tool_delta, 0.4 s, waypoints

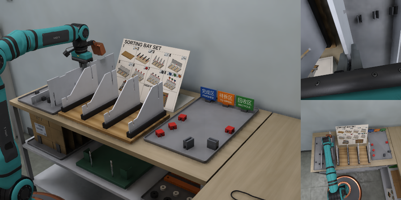R -383 707 1790, -1 100 0, -79 -1 61, 4. Base. Camera 827, -2 44 90, 100 5 0

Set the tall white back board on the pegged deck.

R501487377500500492496 B500500500
